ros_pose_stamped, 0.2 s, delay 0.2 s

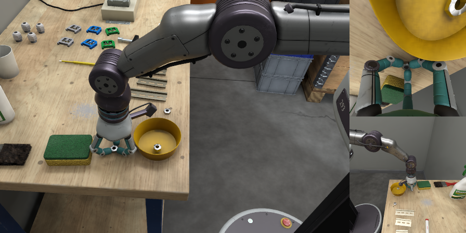R 572 -48 2, 8 -1 -100, -7 100 -1, 16, tips 0 -16 111, 9 5 111, -15 8 111. Camera 444 342 544, -1 -68 -73, -100 -4 5
pose: {position: {x: 0.5720, y: -0.0481, z: 0.0023}, orientation: {x: -0.036, y: 0.999, z: -0.005, w: 0.038}}
gripper: {position: 0.0156}
thumb: {thumb_x: 0.0000, thumb_y: -0.0159, thumb_z: 0.1111}
index: {index_x: 0.0093, index_y: 0.0054, index_z: 0.1112}
middle: {middle_x: -0.0146, middle_y: 0.0084, middle_z: 0.1111}

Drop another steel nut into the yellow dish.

pose: {position: {x: 0.5718, y: -0.0481, z: 0.0025}, orientation: {x: -0.036, y: 0.999, z: -0.005, w: 0.038}}
gripper: {position: 0.0000}
thumb: {thumb_x: 0.0000, thumb_y: -0.0109, thumb_z: 0.1091}
index: {index_x: 0.0063, index_y: 0.0033, index_z: 0.1082}
middle: {middle_x: -0.0095, middle_y: 0.0054, middle_z: 0.1081}
